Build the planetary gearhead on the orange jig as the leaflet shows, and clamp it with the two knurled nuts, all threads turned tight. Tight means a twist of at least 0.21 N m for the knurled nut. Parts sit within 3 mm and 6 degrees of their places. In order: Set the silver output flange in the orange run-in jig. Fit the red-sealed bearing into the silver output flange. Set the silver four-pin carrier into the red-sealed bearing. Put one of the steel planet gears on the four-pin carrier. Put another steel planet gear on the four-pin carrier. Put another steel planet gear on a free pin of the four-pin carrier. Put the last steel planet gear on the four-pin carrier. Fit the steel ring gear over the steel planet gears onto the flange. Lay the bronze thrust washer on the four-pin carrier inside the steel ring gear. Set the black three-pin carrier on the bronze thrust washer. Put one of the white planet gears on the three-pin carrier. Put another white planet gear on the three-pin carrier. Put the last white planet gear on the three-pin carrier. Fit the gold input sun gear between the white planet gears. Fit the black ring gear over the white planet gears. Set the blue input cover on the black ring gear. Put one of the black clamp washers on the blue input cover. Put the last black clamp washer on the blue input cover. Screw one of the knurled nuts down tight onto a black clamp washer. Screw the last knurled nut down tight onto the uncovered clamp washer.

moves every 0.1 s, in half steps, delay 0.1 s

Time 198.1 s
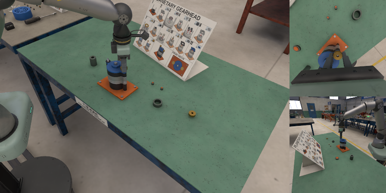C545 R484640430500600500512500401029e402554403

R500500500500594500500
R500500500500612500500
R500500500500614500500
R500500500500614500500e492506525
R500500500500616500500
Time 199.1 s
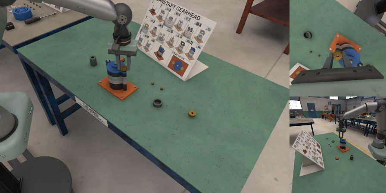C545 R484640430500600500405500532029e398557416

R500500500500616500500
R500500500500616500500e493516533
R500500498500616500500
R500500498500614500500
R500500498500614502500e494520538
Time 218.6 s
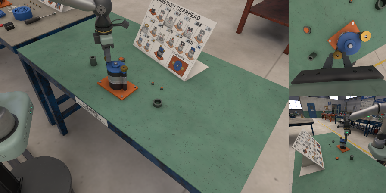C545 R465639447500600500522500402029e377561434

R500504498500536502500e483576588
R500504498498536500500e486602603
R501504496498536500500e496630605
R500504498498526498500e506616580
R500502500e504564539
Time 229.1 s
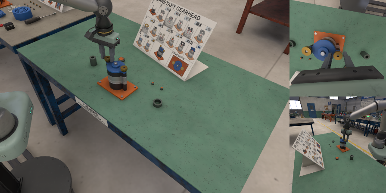C545 R465640446500600500403500526037e383553419

R500500502500386500500
R500500500500384500500e510492477
R500500500500384500500
R500500500500386500500
R500500498500386500500
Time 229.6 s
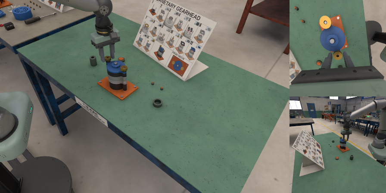C545 R465640447500600500426500433037e386551414

R500500500500386500500e506496485
R500500500500384500500
R500500500500392500463
R500500500502434500500
hold
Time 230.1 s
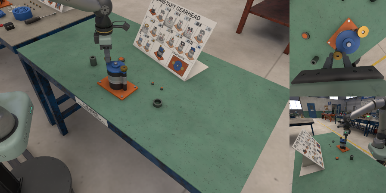C545 R465640447500600500519500402029e389550408

R500500500500498500500
R500500500500508500500
R500500500500548500500
R500500500500594500500e489502519
R500500500500612500500
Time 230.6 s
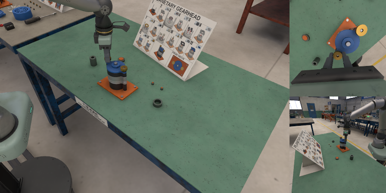C545 R465640447500600500486500401029e388550410

R500500500500614500500
R500500500500616500500
R500500500500616500500e486508524
R500500500500614500500
R500500500500614500500
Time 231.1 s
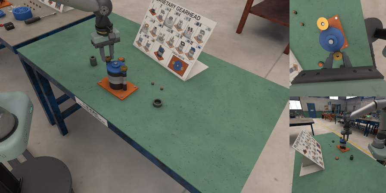C545 R465640446500600500405500467029e385552415

R500500500500616500500e488508526
R500500500500616500500
R500500500500614500500
R500500500500614500500e487514534
R500500500500616500500
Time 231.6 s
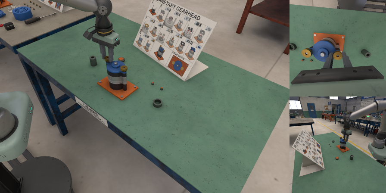C545 R465640446500600500428500570029e381554423

R500500500500616500500
R500500500500614500500e486522538
R500500500500614500500
R500500500500614500500
R500500500500616500500e487530545
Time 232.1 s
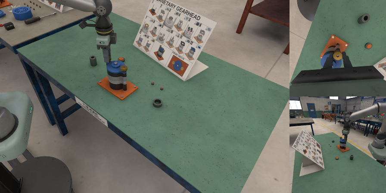C545 R465640447500600500519500598029e378559431

R500500500500616500500
R500500498500614500500
R500500498500614500500e491540545
R500500498498616500500
R500500498498614500500
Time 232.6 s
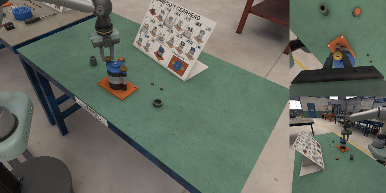C545 R465640447500600500596500527029e375568443

R500500498500614500500e498544538
R500500498500616500500
R500500498500616500500
R500500498500616500500e503544533
R500500498500614500500
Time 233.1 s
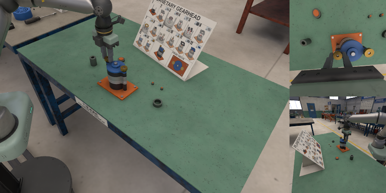C545 R465640447500600500559500419029e374582455

R500500500500616500500
R500500500500608502500e506544525
R500500500500566502500
R500500500498522500500
hold
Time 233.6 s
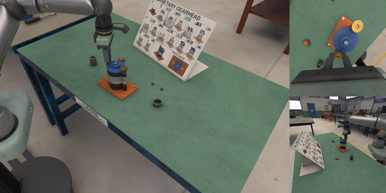C545 R465640447500600500489500401029e376590459

hold
R500500500500500500510
R500500500500500500508
R500500500500492500500
R500502500500450500500
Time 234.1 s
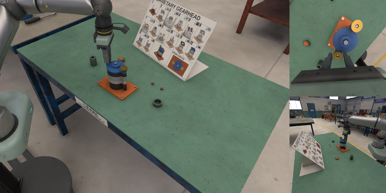C545 R465640447500600500490500400037e375590459

R500500498498408500500
R500498498500390500500e495462477
R500500500500386500500
R500500500500384500500
R500500502500384500500e499456467
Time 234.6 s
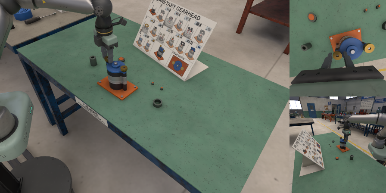C545 R465640446500600500572500431037e375581454

R500500500500386500500
R500500500500386500500e501460466
R500498500500386500500
R500500500500384500500
R500498498500384500500e508464459
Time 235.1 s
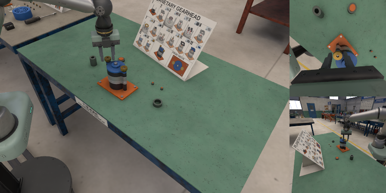C545 R465640447500600500590500544037e376567442

R500498500500386500500
R500500502500386500500
R500500498500386500500e512470461
R500500500500386500500
R500500502500386500500
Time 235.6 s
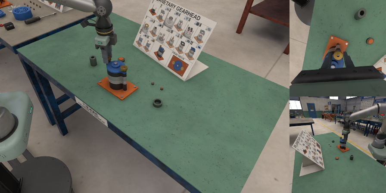C545 R465640447500600500502500600037e379558431

R500498500500386500500e514482464
R500500500500386500500
R500500500500386500500
R500498498500386500500e514486472
R500500500500386500500
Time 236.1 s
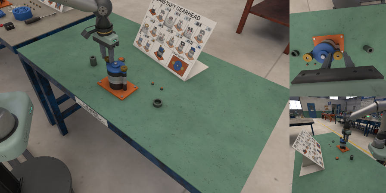C545 R465640446500600500418500557037e382554422

R500502502500384500500
R500500498500386500500
R500500500500386500500e509494479
R500498500500386500500
R500500500500386500500
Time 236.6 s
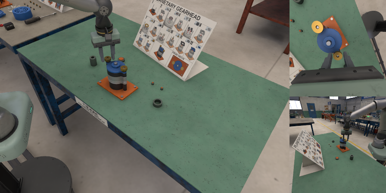C545 R465640446500600500418500443037e386551414

R500500500500386500500
R500500500500384500500e508496485
R500500500500384500500
R500500500500394500463
R500500500500434500500
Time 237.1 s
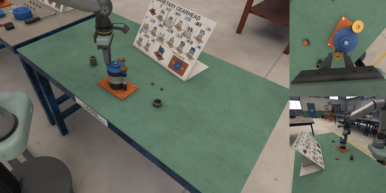C545 R465640446500600500511500401035e389550409

hold
hold
R500500500500508500500
R500500500500550500500
R500500500500594500500e489502517
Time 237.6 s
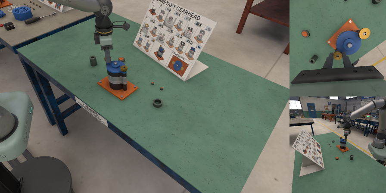C545 R465640447500600500505500400029e389550409

R500500500500612500500
R500500500500614500500
R500500500500614500500e487506520
R500500500500616500500
R500500500500616500500
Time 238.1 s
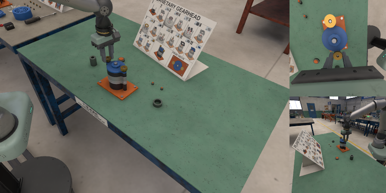C545 R465640446500600500414500449029e386552414

R500500500500614500500e486506526
R500500500500614500500
R500500500500616500500
R500500500500616500500e485514530
R500500500498616500500
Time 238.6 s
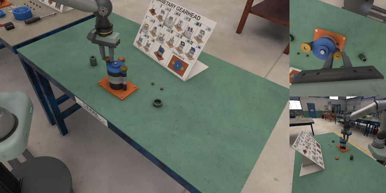C545 R465640446500600501410500544029e383553419

R500500500498616500500
R500500500500614500500e486518536
R500500500500614500500
R500500500500616500500
R500500500500616500500e486526542
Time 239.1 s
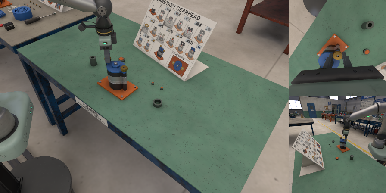C545 R465640447500600500511500599029e378559431

R500500500500614500500
R500500498498614500500e487534545
R500500498498616500500
R500500498500616500500
R500500498500616500500e493542544
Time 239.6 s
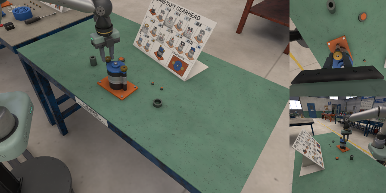C545 R465641447500600500594500535029e375568442

R500500498498616500500
R500500498498614500500
R500500498500614500500e498544538
R500500498500608500500
R500500500498568500500
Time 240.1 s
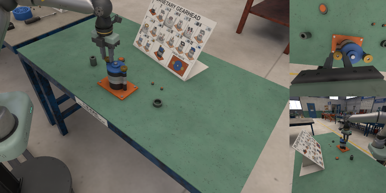C545 R465641447500600501575500434029e374579453

R500500500498524500500
hold
hold
R500500500500546500500
R500500500500594500500e504538525
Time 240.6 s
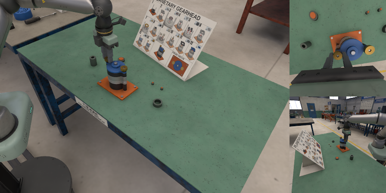C545 R465641447500600500558500418029e375582455

R500500500500610500500
R500500500500602500500
R500500500500564500500
R500500500500524500500
hold
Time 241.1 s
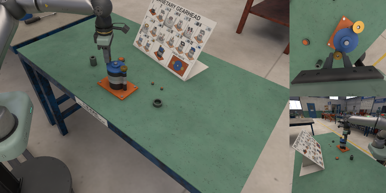C545 R465640447500600500492500400029e375589459

hold
R500500500500500500516
hold
hold
hold
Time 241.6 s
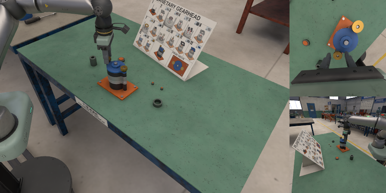C545 R465640447500600500492500400045e375589459

hold
R500490500e502502500
R498474498e500496498
R493452495e500482490
R485438490e490472484
R465438477e472470486
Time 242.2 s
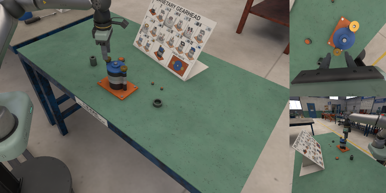C545 R463631445500600500492500400045e374586457

R449448466
R448466468
R459482474
R472492482
R482494487
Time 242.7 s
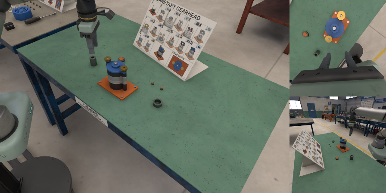C545 R451622438500600500492500400045e364580455

R491496493
R496498497
R498500500
hold
hold
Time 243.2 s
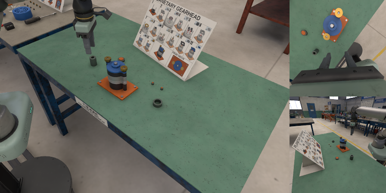C545 R450622437500600500492500400045e363580455

hold
hold
hold
hold
hold
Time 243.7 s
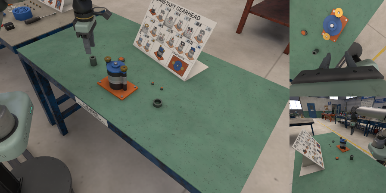C545 R450622437500600500492500400045e363580455

done
